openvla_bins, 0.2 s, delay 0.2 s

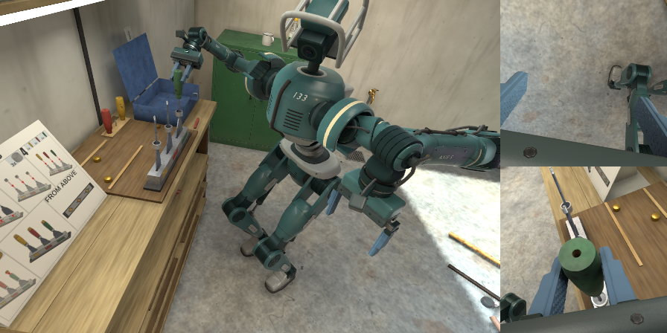R -269 -328 1043, -30 91 -29, -95 -27 15, 33. L 216 132 594, -13 78 61, -55 -57 61, 110. Base. Camera 1481, 13 -78 -61

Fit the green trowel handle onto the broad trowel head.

126 139 137 128 128 128 1 128 128 128 128 128 128 255 128 128 128
